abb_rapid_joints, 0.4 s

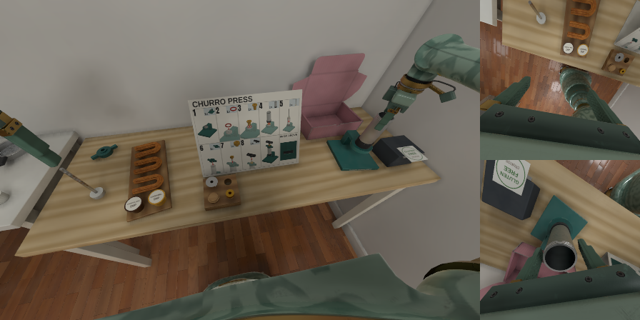R joints 106 61 -110 47 133 -102 156, 509 -602 1003, 0 0 -100, -65 76 0, 68. L joints 131 72 -98 121 160 -132 104, 362 329 1159, 0 0 -100, 7 -100 0, 110. Torso joints 338. Base. Camera 141 -14 1368, 61 -11 -78, -18 -98 0
T_ROB_R: MoveAbsJ [105.9,60.7,-109.9,47.2,132.8,-101.6,156.2], vmax, fine, tool0;
T_ROB_R: g_MoveTo 67.8;
T_ROB_L: MoveAbsJ [130.8,71.7,-98.4,121.3,160.3,-132.2,103.9], vmax, fine, tool0;
T_ROB_L: g_MoveTo 110.0;
Set_torso [337.8];
Set_base [0.0,0.0,0.0];

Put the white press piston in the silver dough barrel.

T_ROB_R: MoveAbsJ [115.8,60.1,-112.9,48.2,137.7,-112.4,155.4], vmax, fine, tool0;
T_ROB_L: MoveAbsJ [130.8,71.7,-98.4,121.3,160.4,-132.2,104.0], vmax, fine, tool0;
Set_base [0.1,0.2,0.0];
